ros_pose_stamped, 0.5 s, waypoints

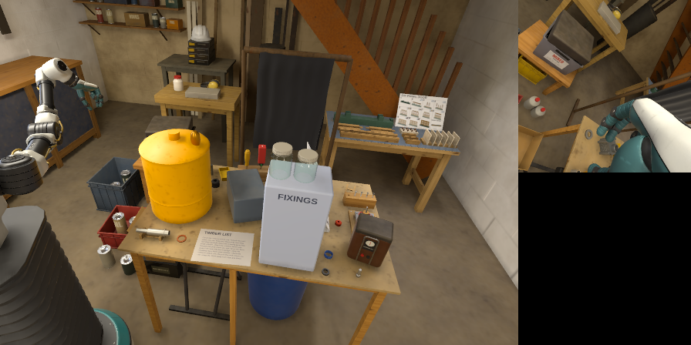R 642 -288 458, -20 -21 -96, 80 -59 -4, 36, tips 15 21 124, 24 72 125, 6 72 125, -10 40 66, -21 39 59. Base. Camera -854 -642 1038, 77 -27 -57, -29 -96 5
pose: {position: {x: 0.6419, y: -0.2885, z: 0.4581}, orientation: {x: 0.882, y: 0.448, z: -0.137, w: 0.050}}
gripper: {position: 0.0361}
thumb: {thumb_x: 0.0148, thumb_y: 0.0211, thumb_z: 0.1242}
index: {index_x: 0.0238, index_y: 0.0720, index_z: 0.1251}
middle: {middle_x: 0.0064, middle_y: 0.0722, middle_z: 0.1248}
ring: {ring_x: -0.0099, ring_y: 0.0403, ring_z: 0.0660}
little: {little_x: -0.0215, little_y: 0.0395, little_z: 0.0594}
base: {forward: 0.0000, left: 0.0000, turn_left: 0.000}

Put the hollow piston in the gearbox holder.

pose: {position: {x: 0.6017, y: -0.3801, z: 0.3388}, orientation: {x: 0.888, y: 0.423, z: -0.168, w: 0.067}}
thumb: {thumb_x: 0.0150, thumb_y: 0.0215, thumb_z: 0.1243}
index: {index_x: 0.0238, index_y: 0.0713, index_z: 0.1251}
middle: {middle_x: 0.0064, middle_y: 0.0717, middle_z: 0.1248}
little: {little_x: -0.0209, little_y: 0.0396, little_z: 0.0589}
base: {forward: 0.0000, left: 0.0000, turn_left: 0.001}
